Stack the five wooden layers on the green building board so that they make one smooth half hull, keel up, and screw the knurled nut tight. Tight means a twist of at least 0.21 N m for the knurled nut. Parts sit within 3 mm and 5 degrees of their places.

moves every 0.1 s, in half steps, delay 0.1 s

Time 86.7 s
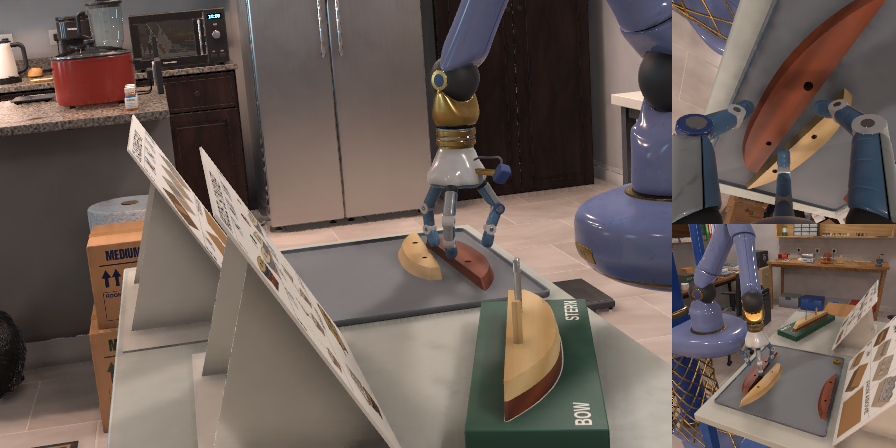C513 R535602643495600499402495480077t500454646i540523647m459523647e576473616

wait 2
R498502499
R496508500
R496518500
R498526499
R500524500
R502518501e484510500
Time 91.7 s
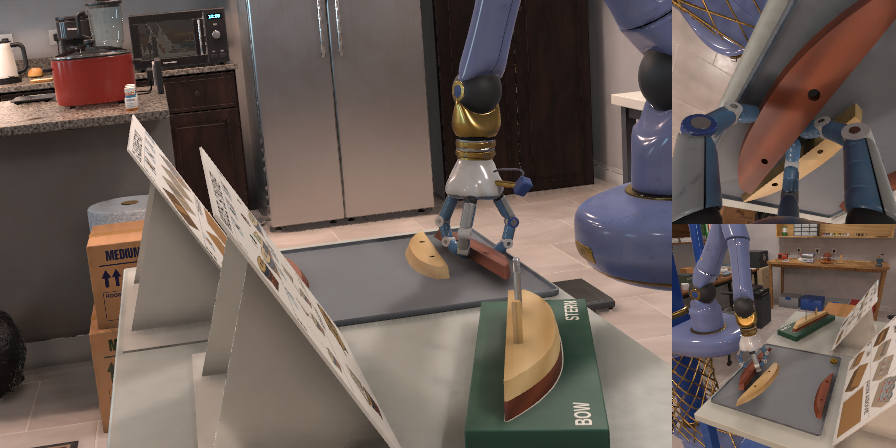C513 R541606643490599497404490474039t500461642i511518636m489518636e576472622

R500474500
R500480500t500524490m504486495
R500488500
hold
hold
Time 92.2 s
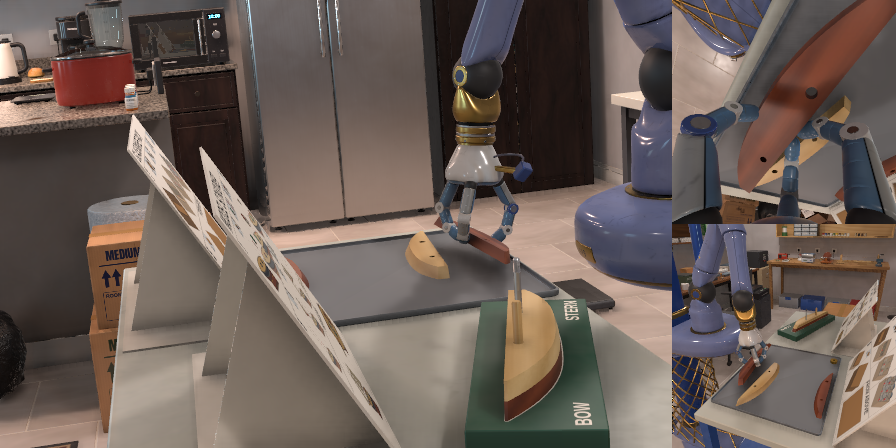C513 R541602643490599497404489474038t500461642i511518636m489518636e580469621

R501496498
R500474493501504498500e521492477
R499450483501506494500e543486468
R498438450502508492500e561484465
R497438421503512490500
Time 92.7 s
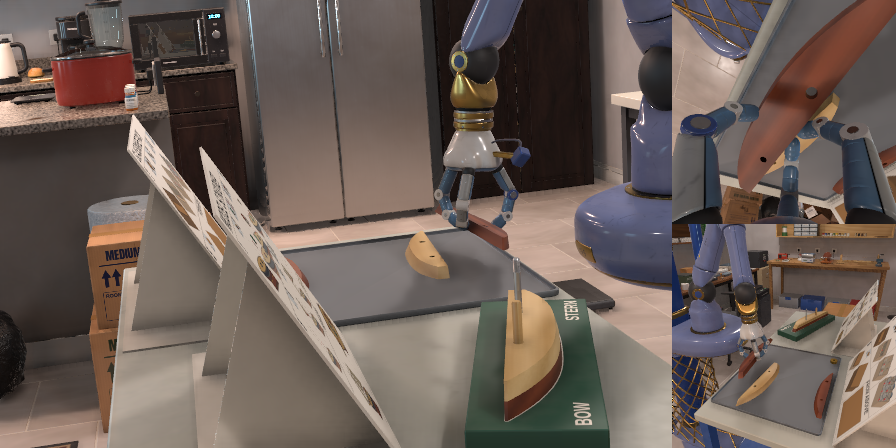C513 R541594640492600498403492477038t500461642i511518636m489518636e585467617

R496444399503514488500
R497452390503512488500
R496456387502512489500
R497458386501512491500
R497462386500512488500
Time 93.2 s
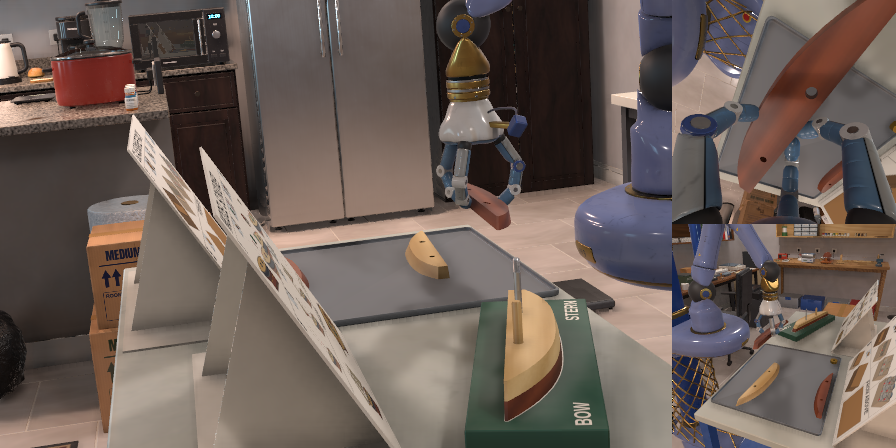C513 R540580612502600500401502489038t500461642i511518636m489518636e600465609

R496468383498512487500e504516447
R496476380499512490500e500522439
R497484379499512490500e495528436
R498490380497512489500e488534434
R497496379497512489500
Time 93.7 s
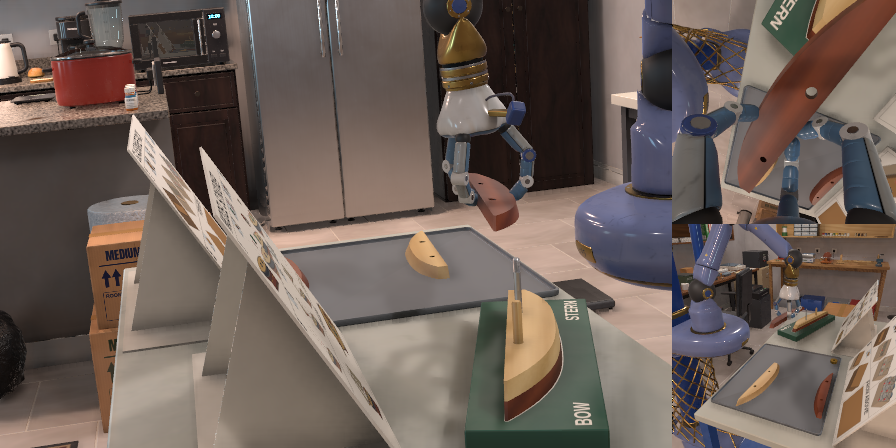C513 R539573580511599500401511500038t500461642i511518636m489518636e601469595

R498502377497512489500
R498504377497512489500
R497504379497512489500
R498504380496512488500
R497504379495512490500e473558448
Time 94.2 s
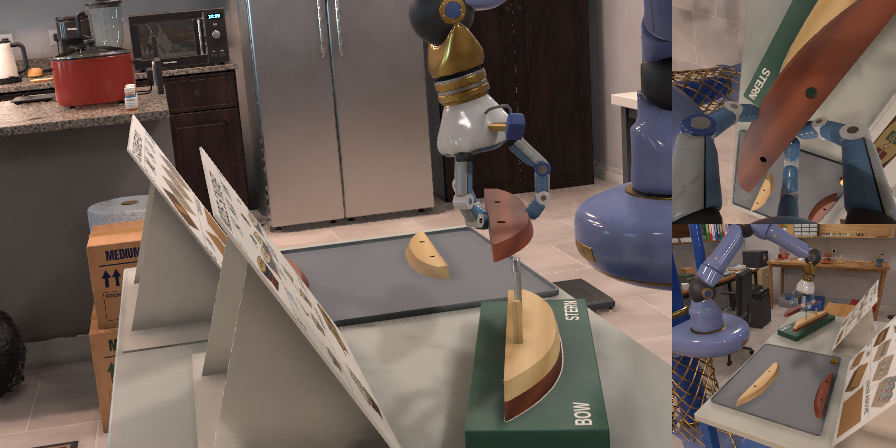C513 R539573544522598498403522512038t500461642i511518636m489518636e595484576

R497504381496510491500
R499506394496506495500
R498508415
R499512448
R498518476
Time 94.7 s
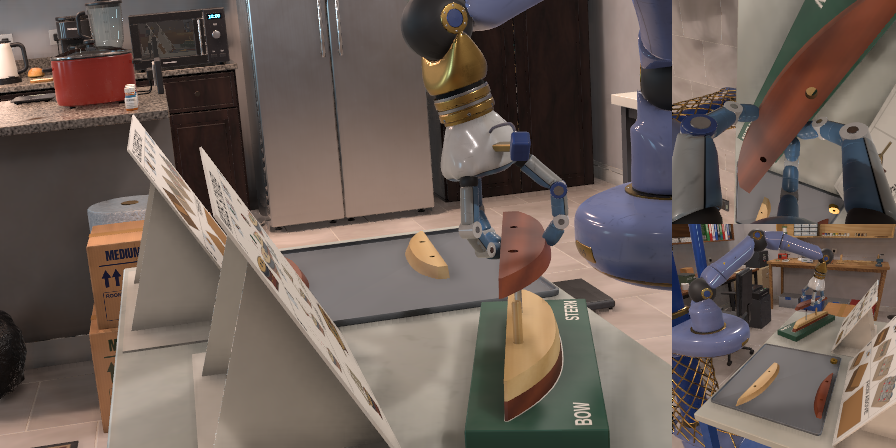C513 R538575519526597496405526516038t500461642i511518636m489518636e588498566

R498514492
R499506497
hold
hold
hold
hold
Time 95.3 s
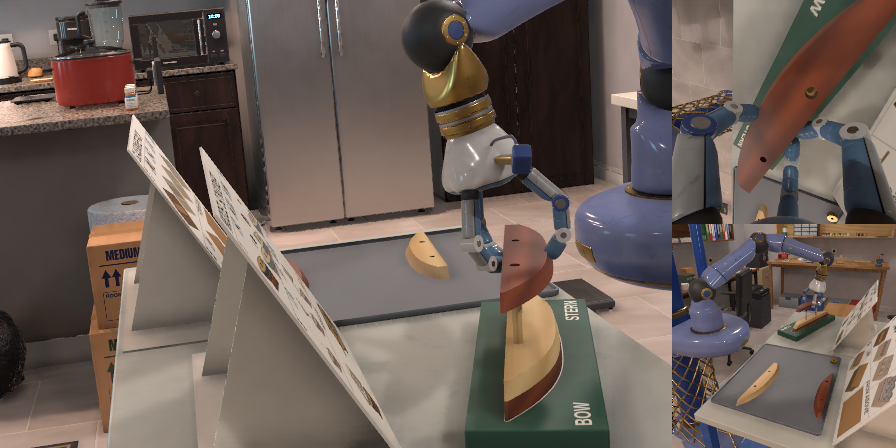C513 R538577518526597495405526516038t500461642i511518636m489518636e588499565

hold
R502498501
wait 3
R499502502501500498500
R500504504499500497500
R500504504
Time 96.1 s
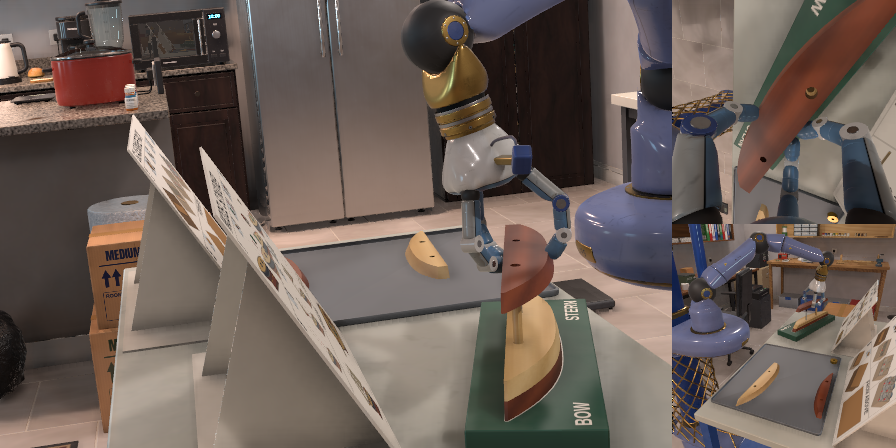C513 R538577519527596495405527516038t500461642i511518636m489518636e588499566

R501502503
R499502502
R499502502
R499502502
R500502500
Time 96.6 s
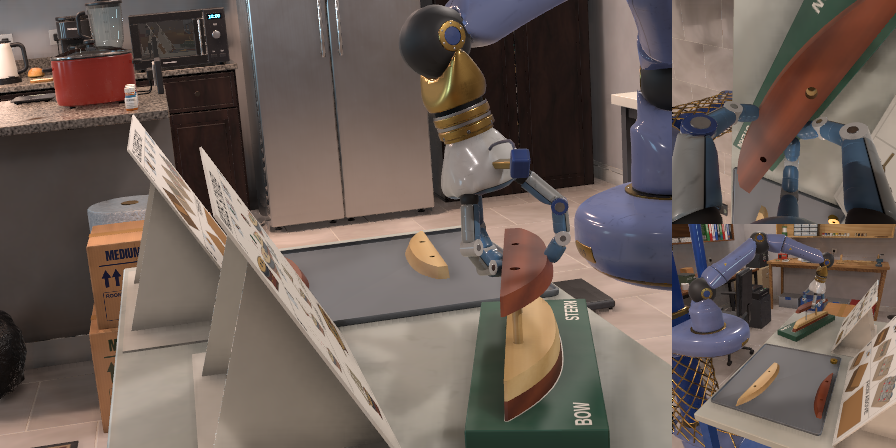C513 R538578519527596494405527516038t500461642i511518636m489518636e587499566

R501502498
hold
R502500501
hold
R499500502
R499502502
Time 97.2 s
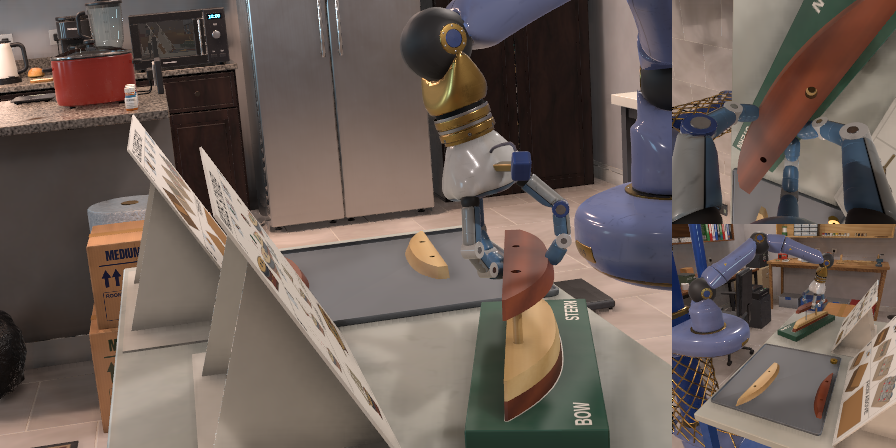C513 R538579519527596494405527516038t500461642i511518636m489518635e588499565

hold
R500500500
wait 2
R500506500
R502514501
R502512501
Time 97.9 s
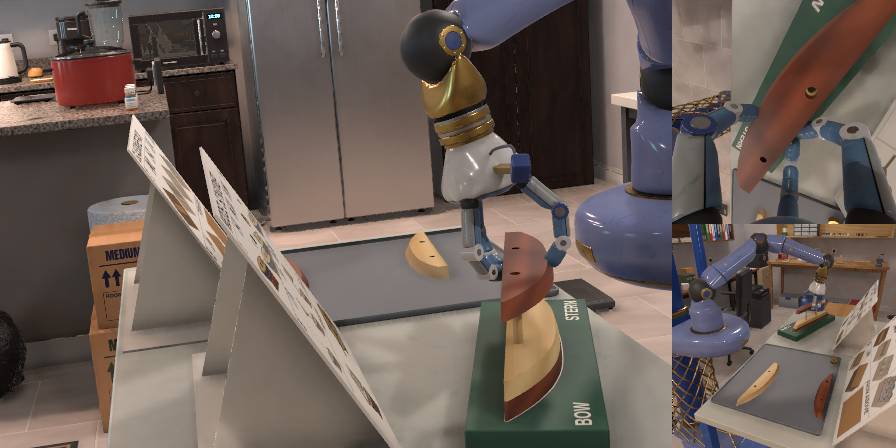C513 R538580519527596494405527516038t500461642i511518636m489518635e587500565

R499508502
hold
R498502499
R501502498
hold
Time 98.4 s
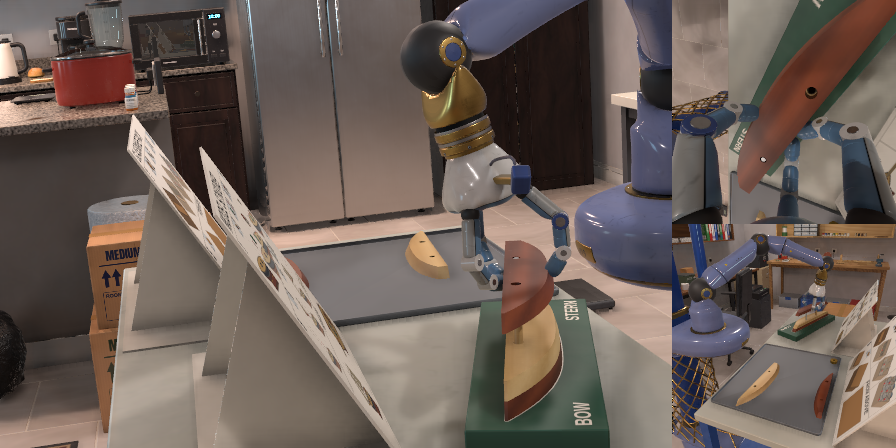C513 R538582519527596494405527516038t500461642i511518636m489518635e587500565

R502500501
R502502501
R501502503
R499502502
hold
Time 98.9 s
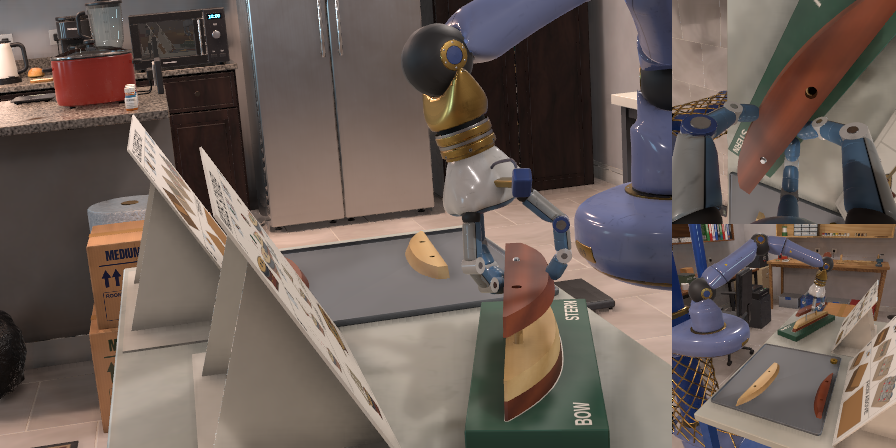C513 R538583519527596494405527516038t500461642i511518636m490518635e587500565

R498502499
R500502500
hold
hold
hold
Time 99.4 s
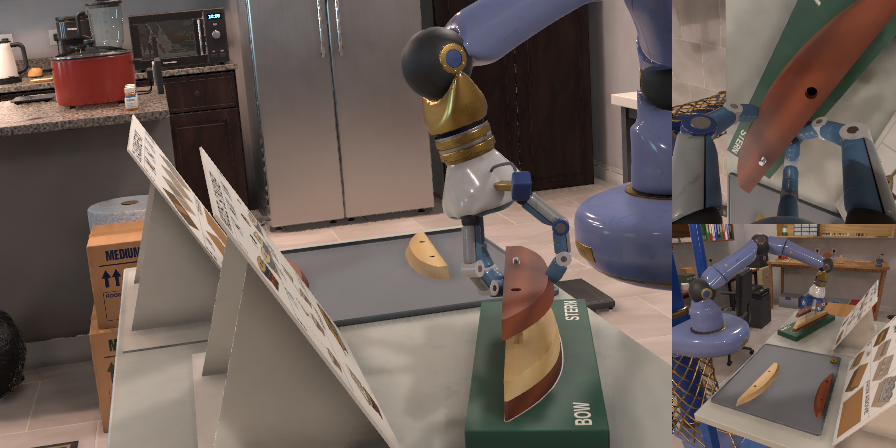C513 R538583519527596494405527516038t500461642i511518636m489518635e587501565

hold
R500512500
R501526498499500497500
R501538498e496522488
R500544500
R500536500
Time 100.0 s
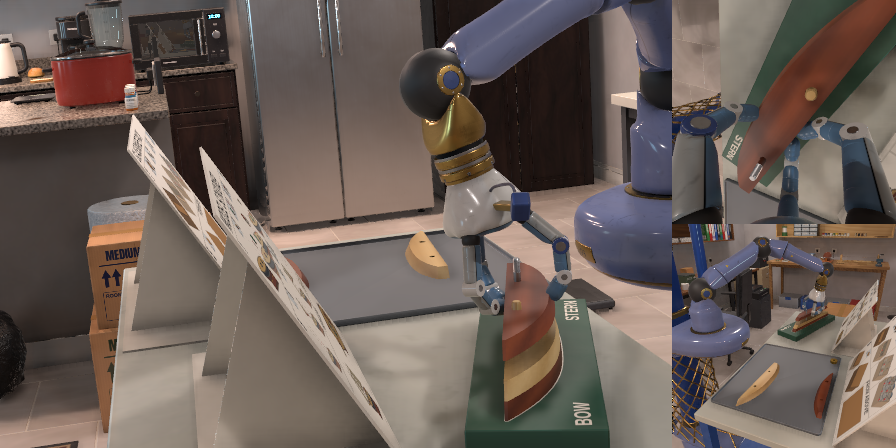C513 R538590519528596494406529516038t500461642i511518635m489518635e586503563

R500524500
R502510501
R502504501
hold
hold
Rt500522492i497492498m503492498
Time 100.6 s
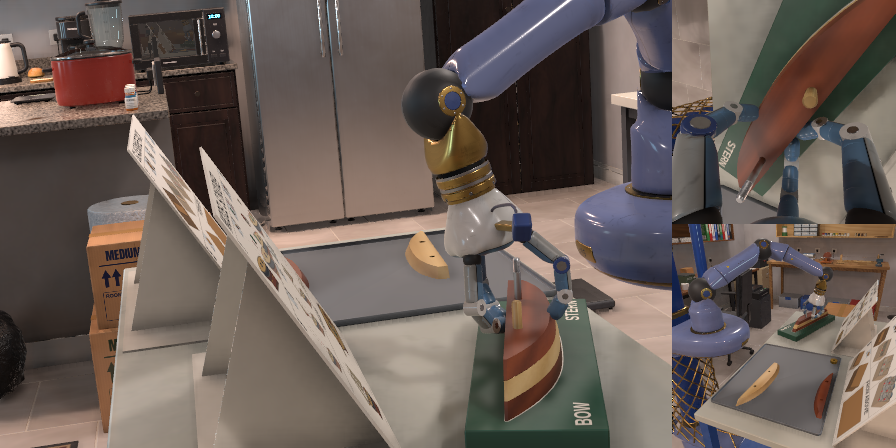C513 R538594519528596494405528516037t500461642i510517635m490517635e586506562

Rt500510498i507499505m492499505
Rt500496503i521507510m479507510
Rt500491504i528510511m472510511
Rt500489503i532511510m468512510
Ri534513508m466514508
Rt500497500i516502502m482502502
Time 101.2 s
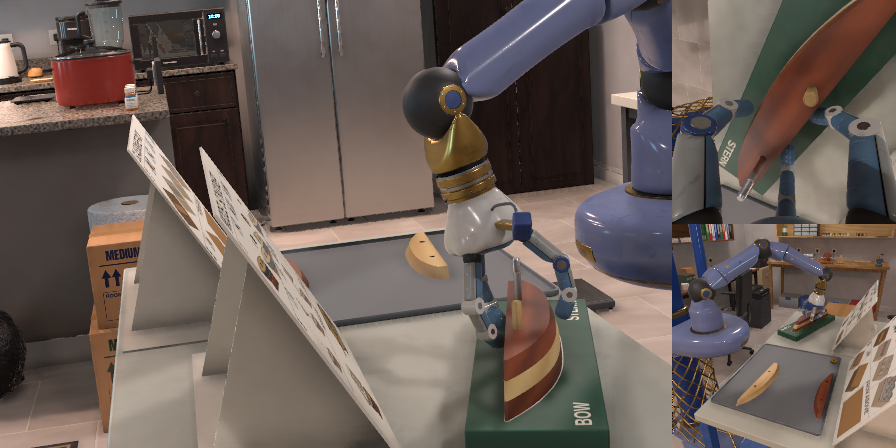C513 R538594519528596494405528516076t500451646i536526646m464526646e586506562

Rt500501500i503497500m496497500
R500498500i496495499m504495499
Rm505497500
hold
hold
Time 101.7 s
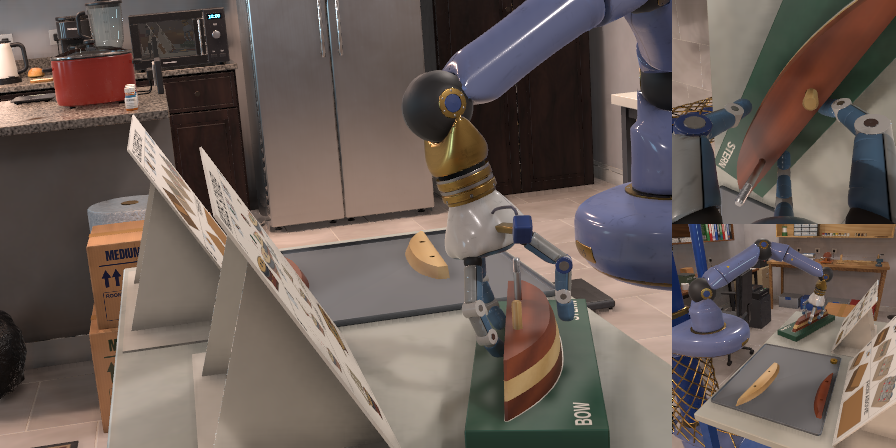C513 R538594519528596494406529516083t500451647i543525646m457525647e586506562

R500498500
hold
R500496500
R500494500
R500486500
R500476500
R500450500
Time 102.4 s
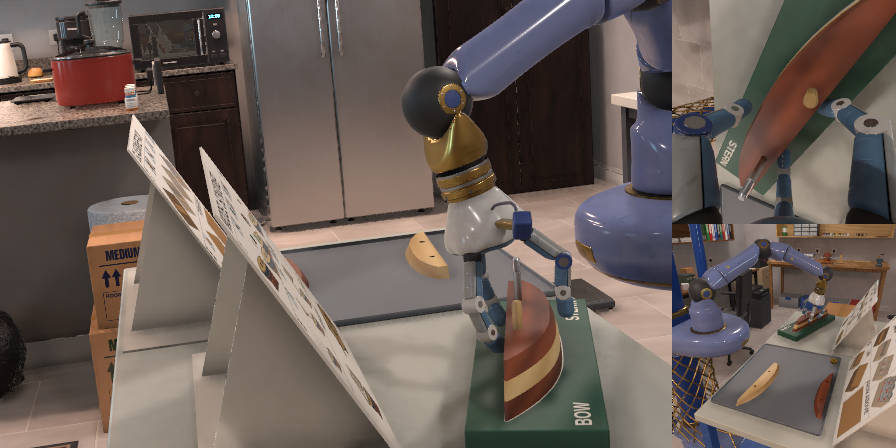C513 R538593519528596494406529516082t500451647i543525646m457525647e586505562

R500418500
R498400511502506501500
R497400528501516503500e523448528
R495424558502536504500t500501500i499499500m501500500e536438533
R493464592504558505500e544432543
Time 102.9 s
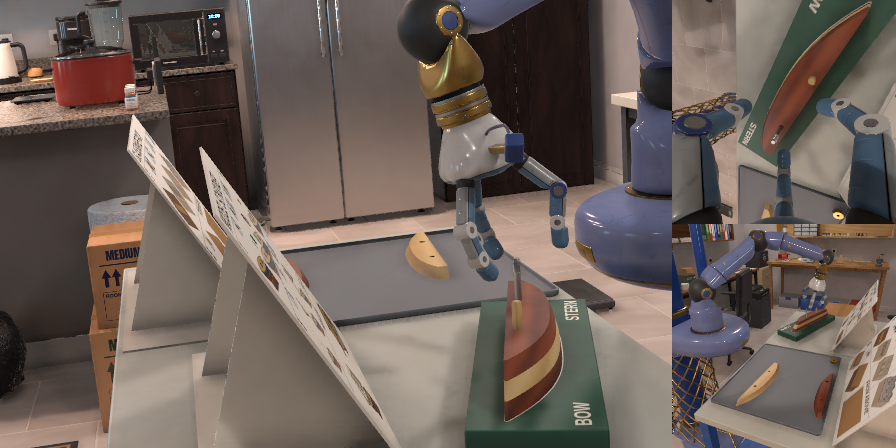C513 R538572521526596492406527521082t500451647i543525646m458524647e589495568

R490492616505572508500t500502500i497498500m503498500e548434548
R488502624508578507500t500506499i492495499m508495499
R489506622510578506500t500502500i497499500m502498500
R489510622512578507500t500499500i500501500m499500500
R489516622513578506500t500498500m497502500e529476522
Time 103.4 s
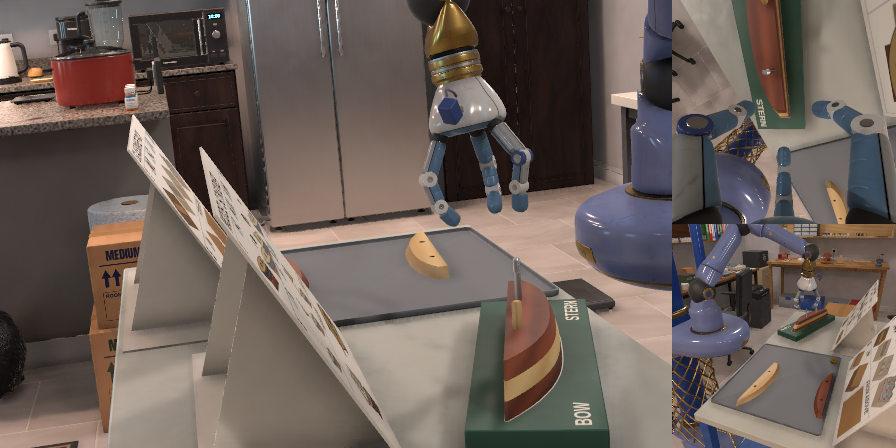C513 R535568551513598483438521575071t500456646i537521646m463521646e600478581

R488522619512576503500e519490507
R488528617512574503500t500501500i500500501m500501500e508500498
R488532617513574501500m501500500e498506492
R488534617512576500500t500502500i497498500m503498500e485516482
R486534616513576498500t500506499i492495499m508495499
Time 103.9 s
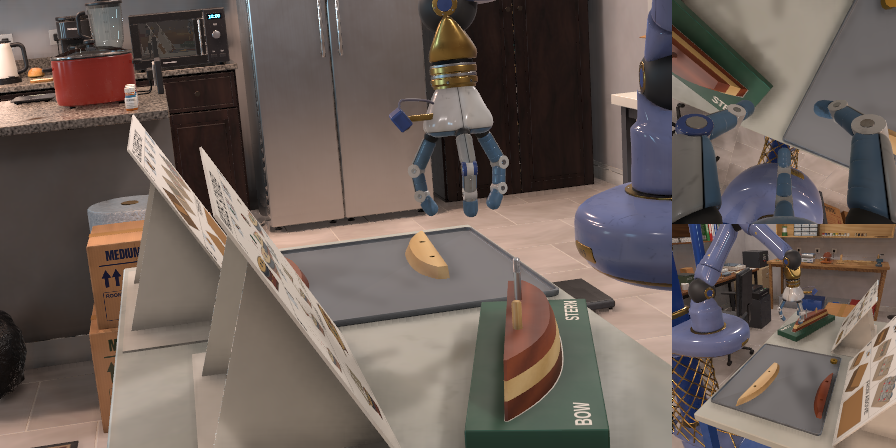C513 R532574583500599488503512599076t500454647i540523647m460523646e604475584

R486536616514576497500t500502500i498498500m502498500
R488536617512576496500i501500500m499500500
R487536618510578495500t500499500m497502500
R487534618509578494500
R486536616509576494500t500502500i498499500m502499500
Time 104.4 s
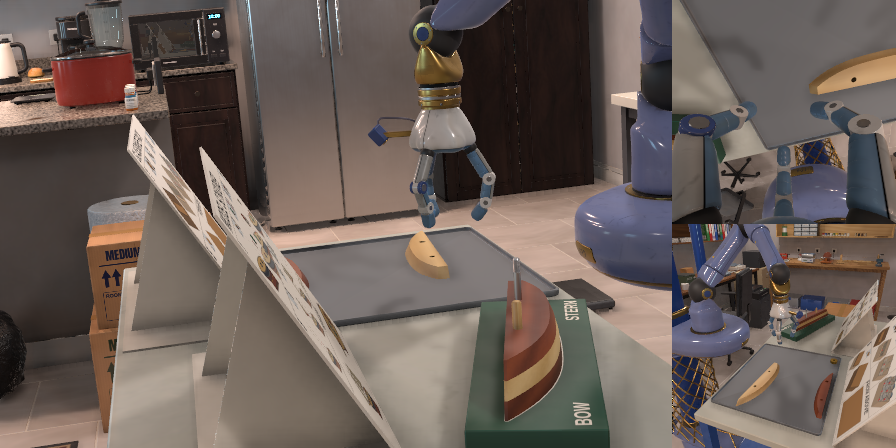C513 R528584615499600498569503572070t500457646i537521647m463521646e590483579

R486536616507574492500t500500499i500500499m501500499e402558511
R487534614505568491500t500501500i498499500m502498500
R487532609504556493500t500505499i493496499m507496499
R491530588502538497500t500502500i498499500m502499500
R496526553t500505499i493496498m507496498
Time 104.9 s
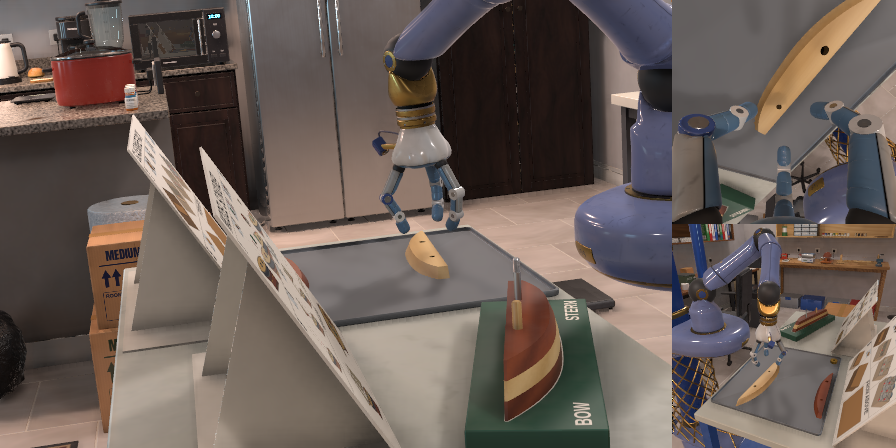C513 R525594646507600500599493515066t500459646i535520646m465520646e564496586

R497518524502504501500t500508498i490494497m510494497
R499510509t500509498i489494497m510494497
Rt500494500i507504500m493504500
hold
hold
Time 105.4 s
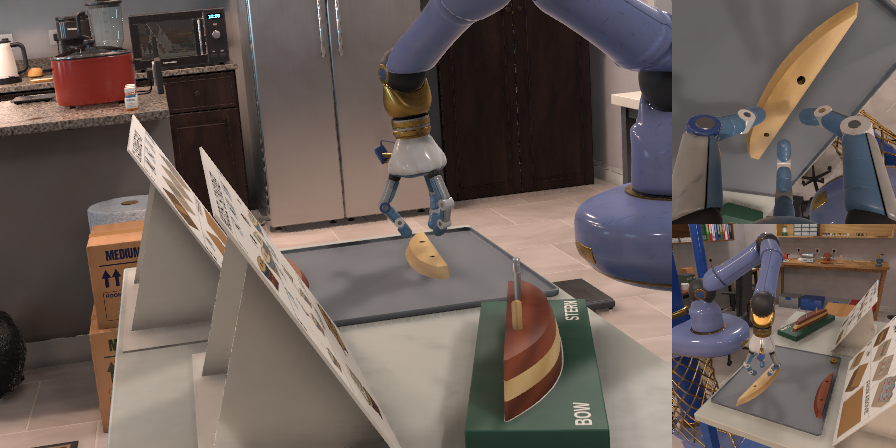C513 R524598654507600500599493507045t500467644i525514644m475515643e558500591

Rt500497500
R500502500
R500516500
R503532499500498500500
R503540499
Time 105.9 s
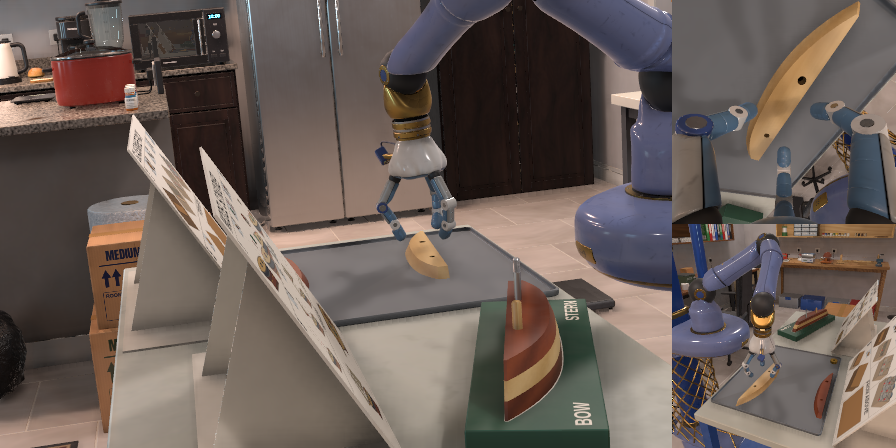C513 R524599654507600500599493507067t500458645i536521645m464521644e557500591

R501540498
R500530500e488520497
R500520500
hold
hold
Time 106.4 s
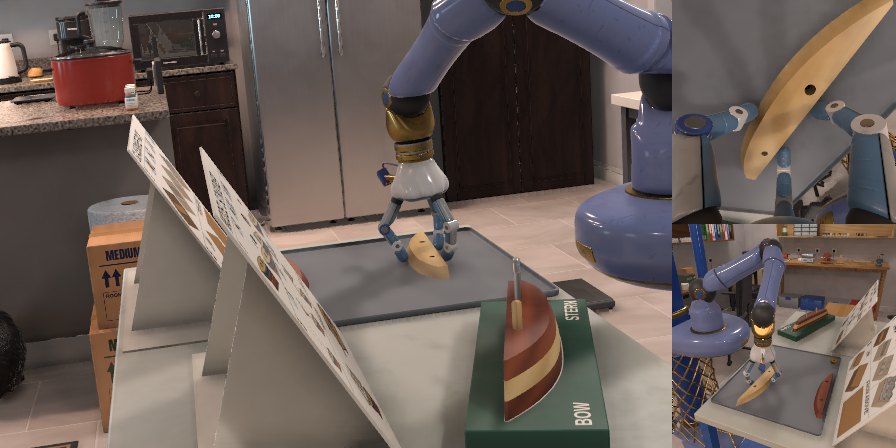C513 R524607653506600501599494508067t500459644i536521645m464521644e554505591

Rt500498501
hold
R502510501t500501498i498499497m502499497
R502516501t500504494i496498494m504498494
R502522501t500505494m504498494
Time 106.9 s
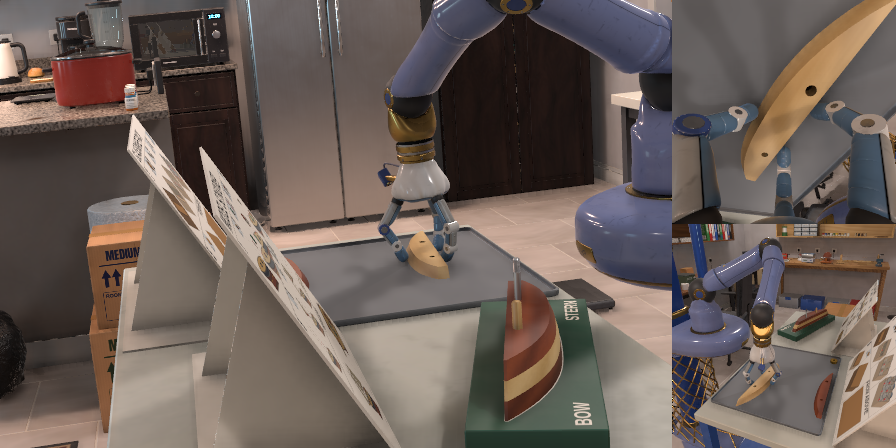C513 R524608653505600500600495508065t500460642i535520643m465520643e554504591

R500522500501500491500t500506495i496498494m504498494
R498522499502500485500i496498494m504498494
R497518498501500482500t500499505i496497494m499500501
R497514498500500481500t500496507i496496496
R496512500500500481500t500497507i500498500m500498501
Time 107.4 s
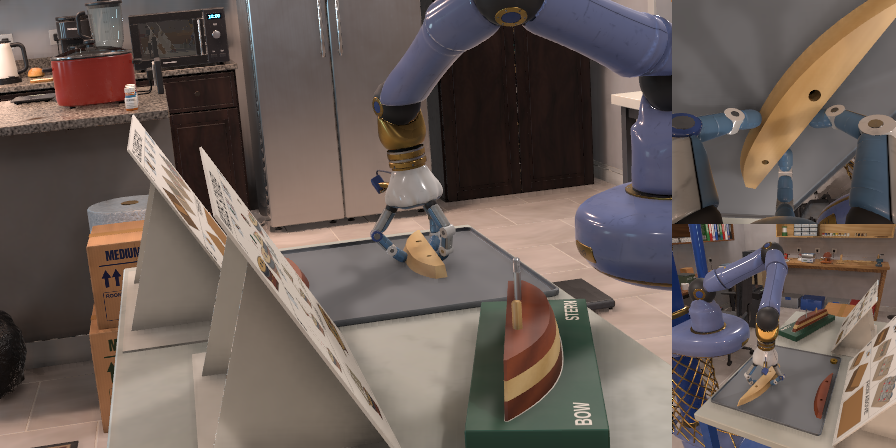C513 R523610653511599501599489508055t500465634i529519635m469520637e552508591

R496514500501502482500t500502503i495494499m508493495
R496516500502502485500t500506501i489491496m514489492
R496516500t500509500i485488493m517487490
hold
Ri491488495m509488495
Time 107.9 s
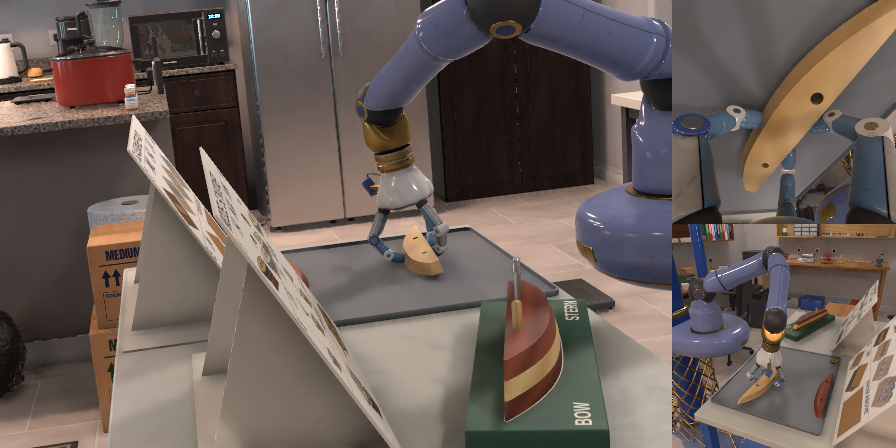C513 R521609653519598502598481508045t500468634i522521633m478520633e550511592

hold
hold
hold
hold
R500506500
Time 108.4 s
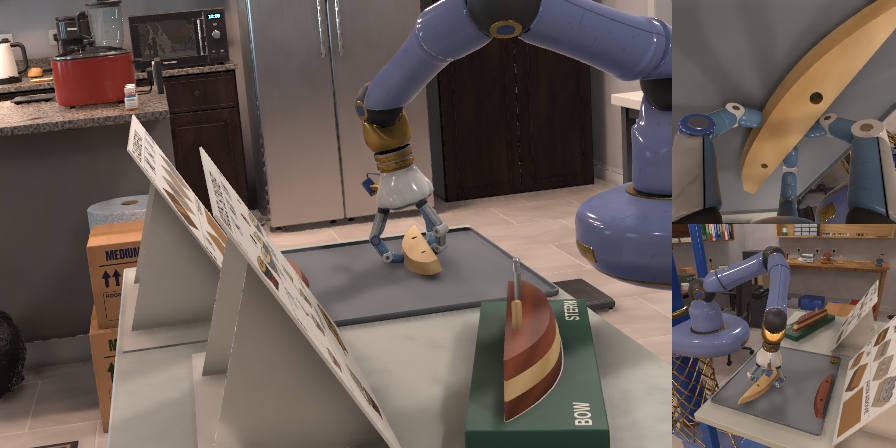C513 R521609653518598502598482508042t500467635i518520632m482519632e550511592

R500496500
R500488500
R500482500
R500476500
R500476500t500512496i498494498m501494498
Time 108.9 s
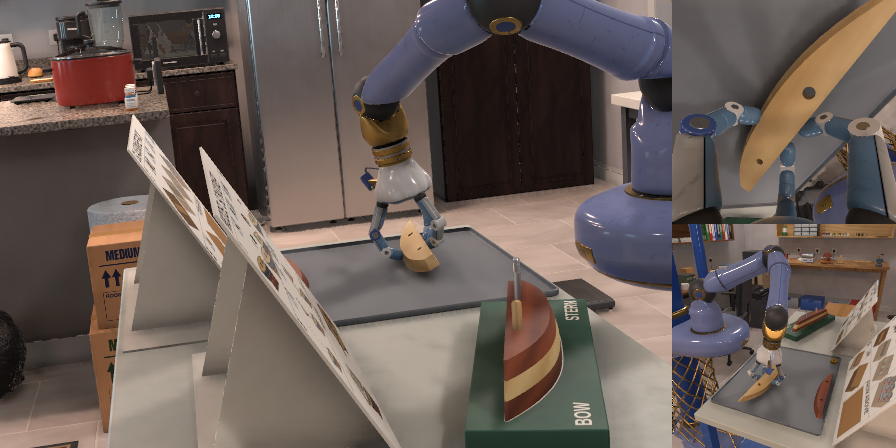C513 R521606653520598502598480508038t500464639i517515631m483515631e551510592

R500484500
R500492500
R500496500
hold
hold
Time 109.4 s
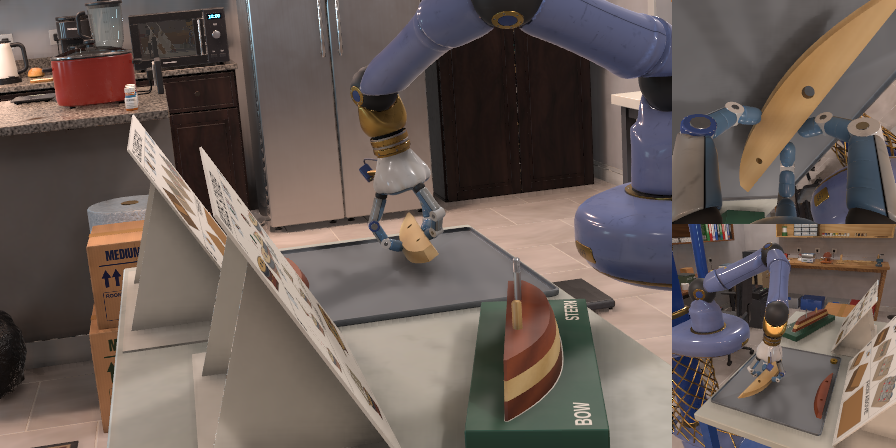C513 R521603653521598502597479508038t500464639i517515631m483515631e552508592

hold
R501488498499492502500
R500474493500482504500
R500462477499468506500e535468477
R499456455498456508500e550458467
R497458435497450510500e562452463
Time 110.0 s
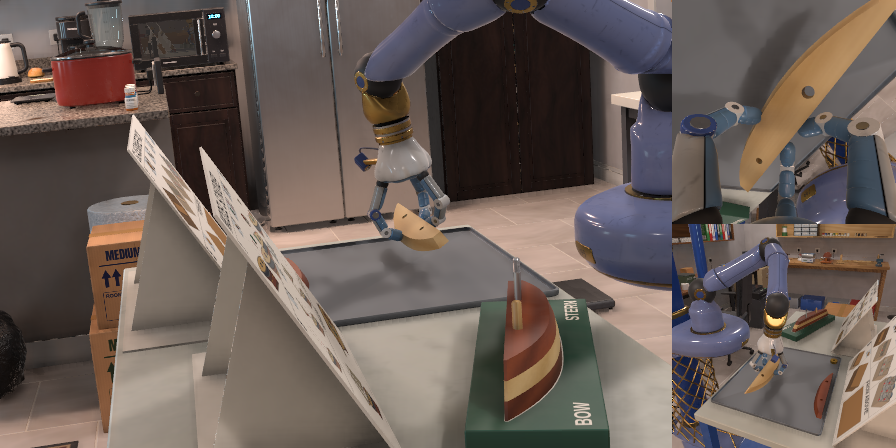C513 R521597649517599504595483525038t500465639i517515631m483515631e556504589

R497464421497446510500
R497470416495446509500
R497470416493446508500
R497468416491446506500
R497468416491448506500
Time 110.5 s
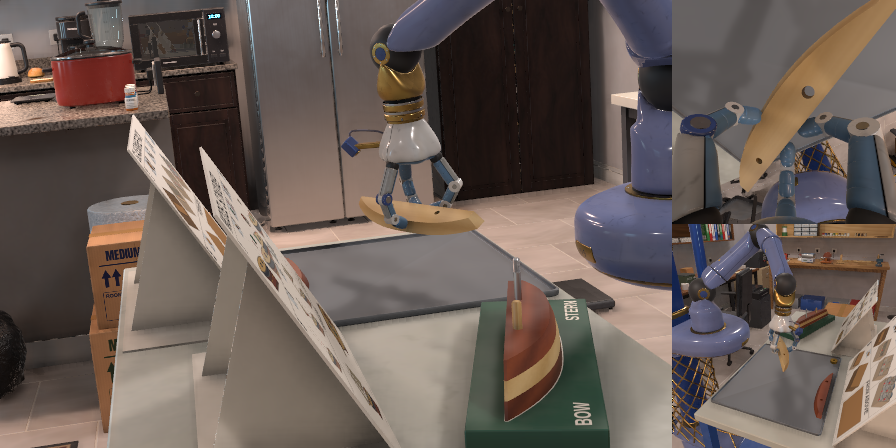C513 R520587628505600505572493569038t500465639i517515631m483515631e574491581

R497470416490448505500
R497472416490446505500
R500474416488446504500e540474508
R502476417488448504500
R504478416487448502500
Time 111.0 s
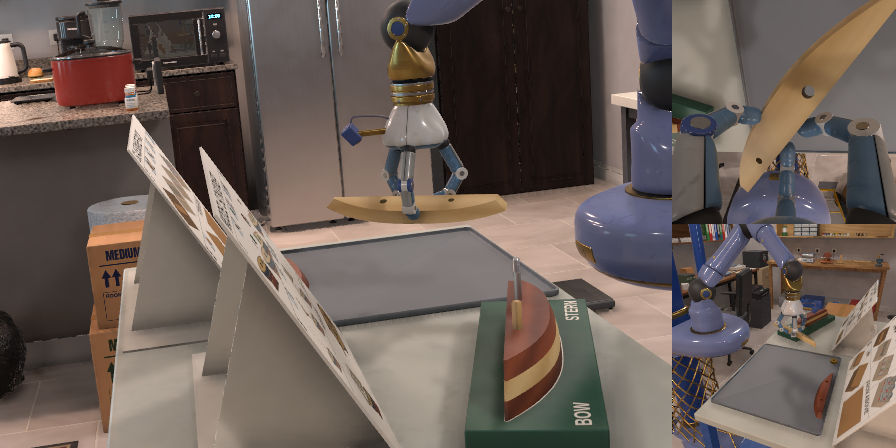C513 R519580604499600497529503596038t500465639i517515631m483515631e588482582

R507480415488446500500
R509484416488446500500
R509488416487448499500
R512490416488448497500
R514492415488446497500e498504496
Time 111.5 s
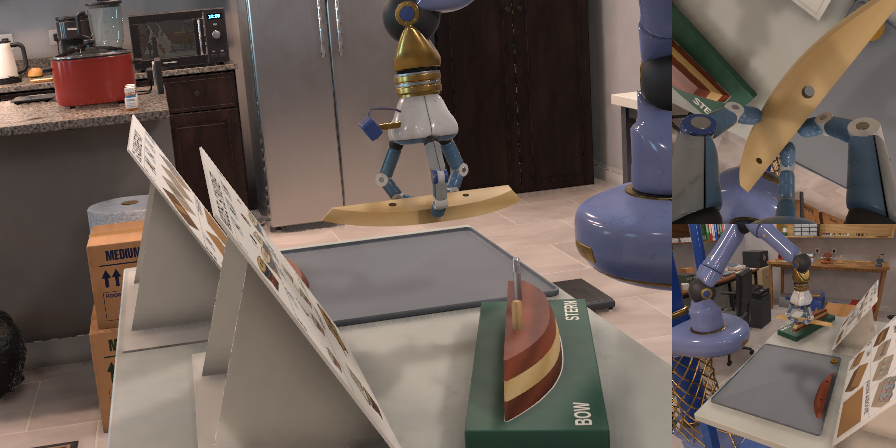C513 R522575579503599487474514595038t500465639i517515631m483515631e593477585

R519496415487446494500e495510490
R521500415488448493500
R520502414488448493500
R520502414490448494500
R523502413491446492500
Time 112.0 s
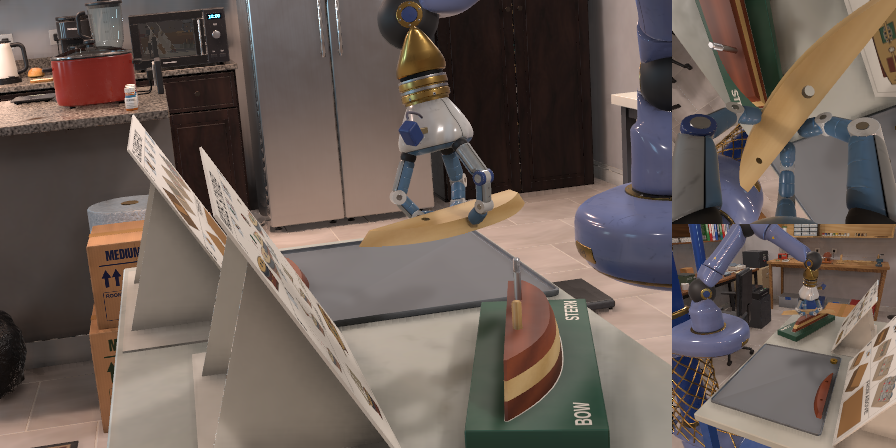C513 R527574557515597482435523572038t500465639i517515631m483515631e591480582

R523502413492446490500
R520502414493448489500
R520502414493448489500e472548464
R520502416493450489500e473554463
R520502421495456490500
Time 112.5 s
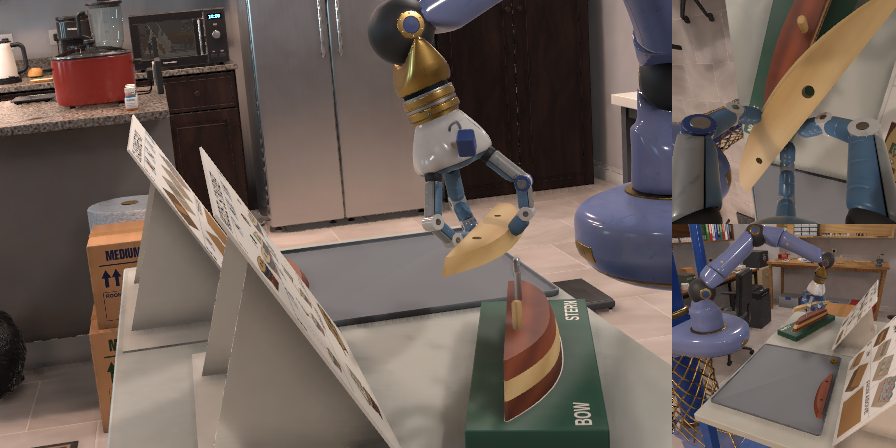C513 R533574533531594489411533530038t500465639i517515631m483515631e584490574

R518504432497474493500
R515508444
R511512467
R503516488
R499510497
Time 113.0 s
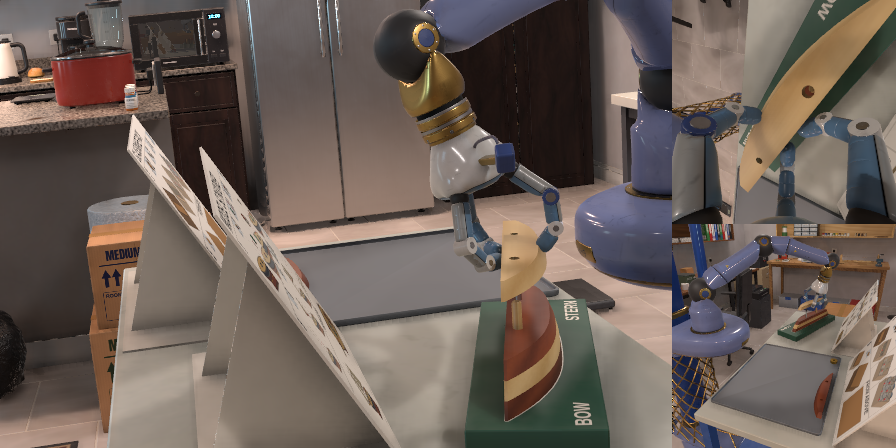C513 R537577519537593494408537515038t500465639i517515631m483515631e580502568

R500504500
hold
R500500500
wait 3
R501502503
R500504504499500497500
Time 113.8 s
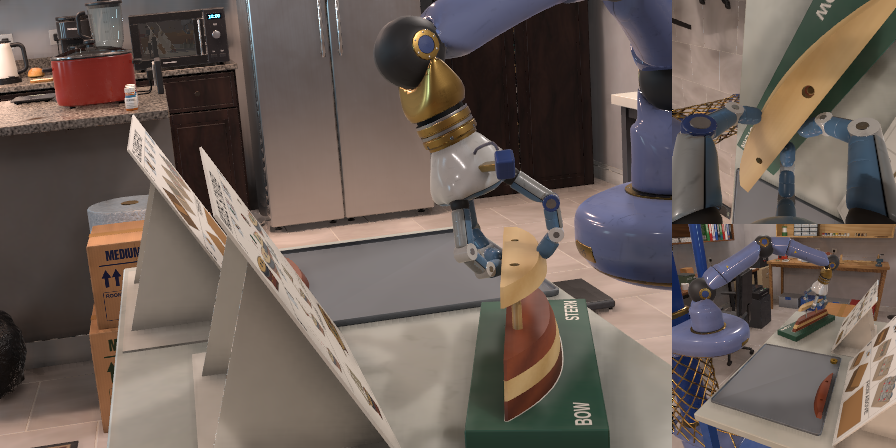C513 R537578518536593493408537515038t500465639i517515631m483515631e580502567

R500504504
R499504502
hold
R500502500
R499502502
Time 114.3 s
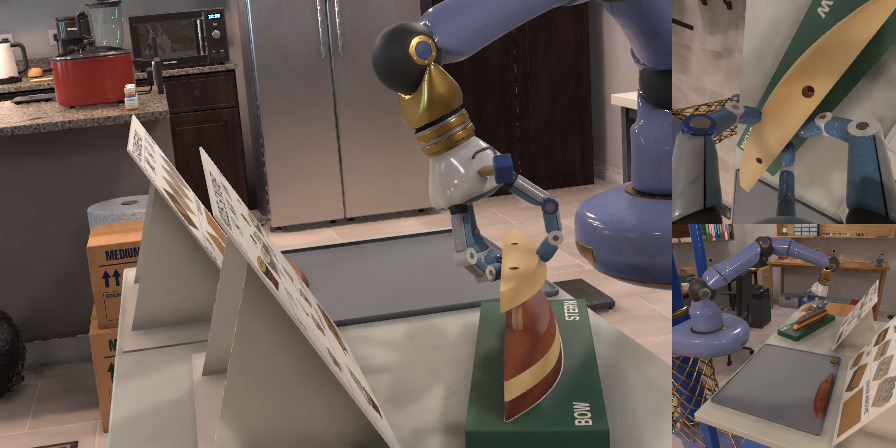C513 R537579519538592493409538515038t500465639i517515631m483515631e579503567

R500502500
hold
hold
R502502501
hold
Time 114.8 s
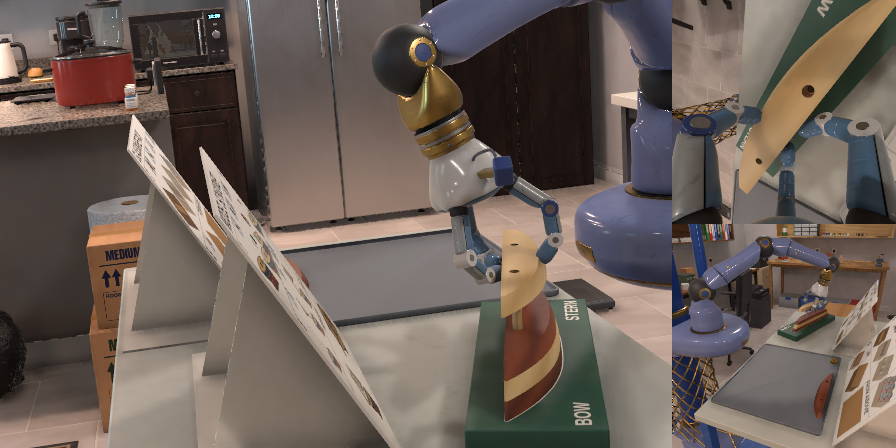C513 R537580519538592493409538515038t500465639i517515631m483515630e579503567

R499502502
hold
R498500499
R500500500
R500500500
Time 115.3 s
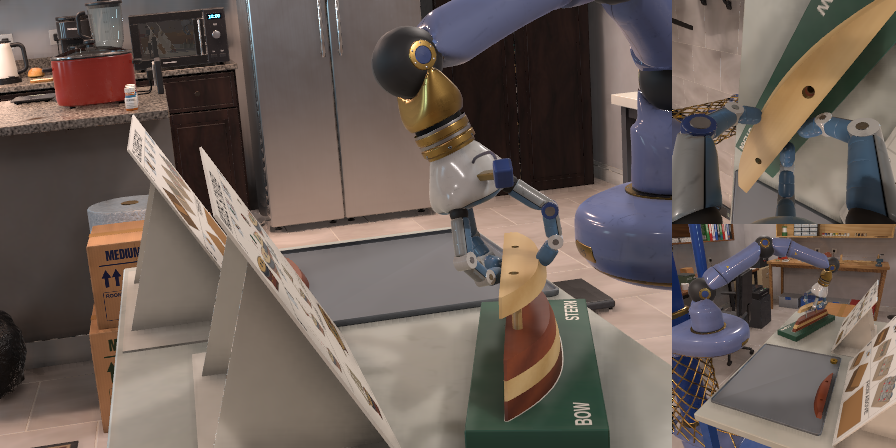C513 R537580519538592493409538515038t500465639i516515631m483514631e579503567

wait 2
R500508500498500499500
R500514500496498500500
R500512500
R500506500
R498506499
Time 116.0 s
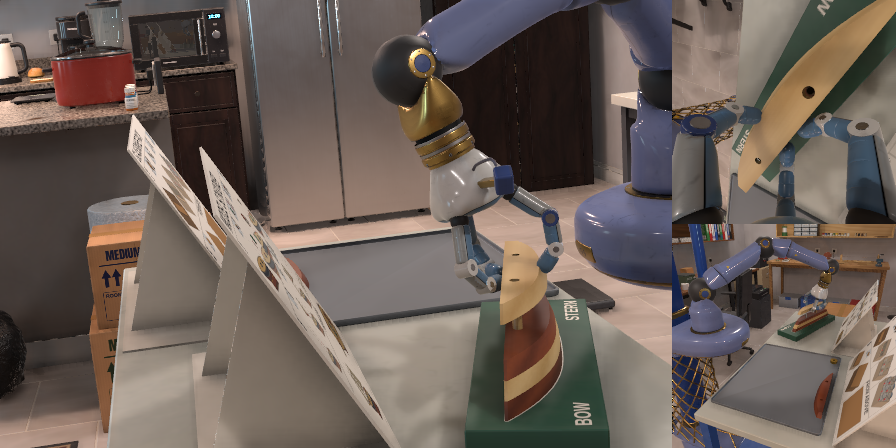C513 R537583519538592491409539513038t500465639i516515631m483514631e579503567

hold
R500502500
R501502498
R500502500
R500502500
